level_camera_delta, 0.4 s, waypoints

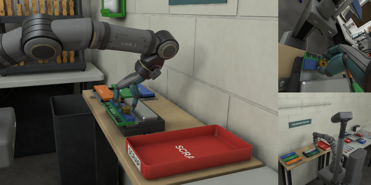R -37 278 805, 0 100 2, -97 0 24, 19, tips 12 24 104, 20 55 105, 5 56 105. Base. Camera 342, 0 27 96, 100 0 0

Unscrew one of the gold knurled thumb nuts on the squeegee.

R499500502497543500504t500499500i500502500m500501500 B500500500
